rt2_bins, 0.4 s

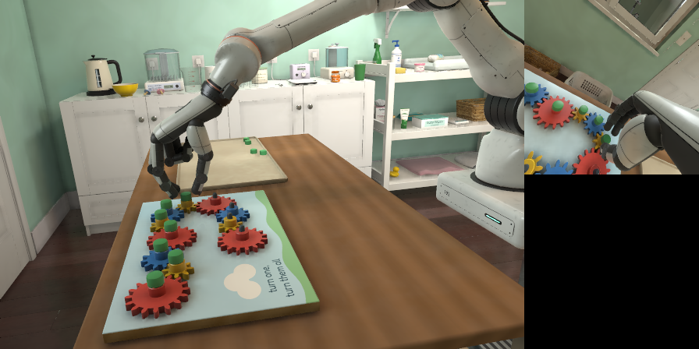R 831 -13 71, 0 0 -100, 99 -17 0, 26, tips 22 43 176, 33 90 178, 9 90 178, -14 58 90, -31 57 80. Base. Camera 797 786 348, -15 -94 -31, -98 18 -5

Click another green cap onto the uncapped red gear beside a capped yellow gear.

0 111 83 142 128 128 122 207 128 128 128 128 128 128 128 128 128 128 128 130 128 128 131 128 128 128
